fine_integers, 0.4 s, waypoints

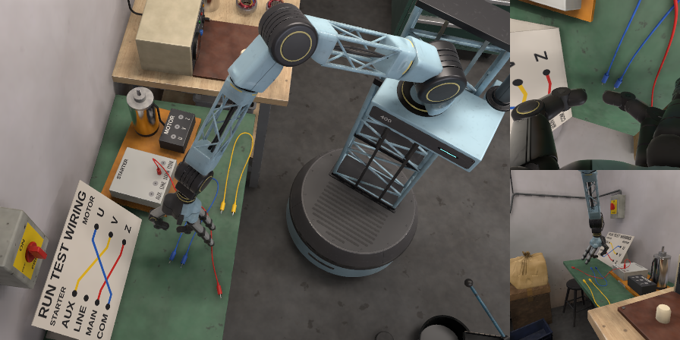R 747 -448 121, 35 -10 -93, -43 86 -25, 23, tips 0 -24 157, 30 124 157, 0 22 160, -30 124 157. Base. Camera 1131 -18 1690, -40 -19 -90, -53 84 6
74691,-44815,12106,-6954,27181,-2634,2272,0,-2428,15744,3034,12430,15713,0,2174,16000,-3034,12426,15718,0,0,0

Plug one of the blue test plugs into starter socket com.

77935,-42603,8594,-3246,25984,1702,2259,0,-2496,15744,3034,12456,15689,0,2165,16008,-3034,12431,15711,13,-1,-4
